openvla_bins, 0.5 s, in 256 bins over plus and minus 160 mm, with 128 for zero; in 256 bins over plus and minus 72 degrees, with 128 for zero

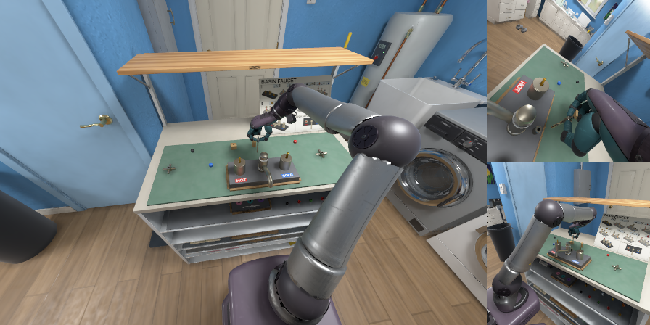R 59 -93 706, -8 69 72, -100 -8 -3, 1, tips 17 34 106, 19 56 108, 6 44 65, -10 42 58, -22 41 52. Base. Head -7 46. Camera 579, 0 -70 -72

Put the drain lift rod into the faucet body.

140 147 114 130 127 129 0 128 128 128 128 128 128 128 128 128 128 128 128 128 128 128 128 128 128 128 128
